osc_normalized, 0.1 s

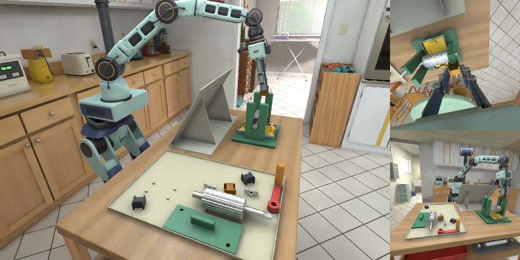R 695 225 214, 25 -1 -97, 1 100 -1, 32. Base. Camera 824 -807 487, -38 81 -44, 91 41 -3

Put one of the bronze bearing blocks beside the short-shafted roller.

[-0.002, 0.000, -0.077, 0.000, 0.000, 0.000, 0.67, 0.000, 0.000, 0.000]
